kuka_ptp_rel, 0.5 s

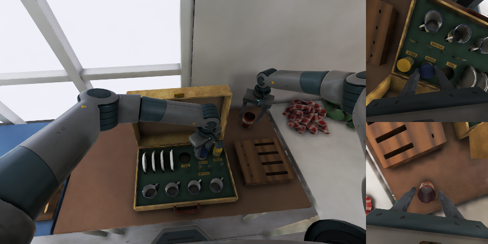R joints 75 41 -109 63 -87 59 -127, 682 -417 69, 0 0 -100, 50 87 0, 78. L joints 69 -2 -104 84 -111 75 -59, 495 -132 81, 0 0 -100, -50 87 0, 49. Torso joints 846. Base. Head -5 53. Camera 130 -9 803, 60 -5 -80, -9 -100 0

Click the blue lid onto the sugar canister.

R: PTP_REL {A1 0.07, A2 0.07, A3 -0.03, A4 0.18, A5 -0.06, A6 0.01, A7 0.13}
L: PTP_REL {A1 1.01, A2 0.20, A3 0.56, A4 1.39, A5 0.66, A6 0.90, A7 0.70}
L: GRIP(38.9)
